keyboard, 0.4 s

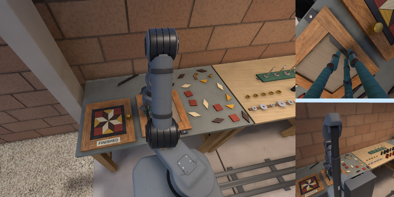R 5 725 453, -9 100 1, -98 -9 -18, 30. Base. Head -10 52. Camera 768, 0 79 62, 100 0 0

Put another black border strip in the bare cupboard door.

> a29 r14 w59 i5 q8 j2
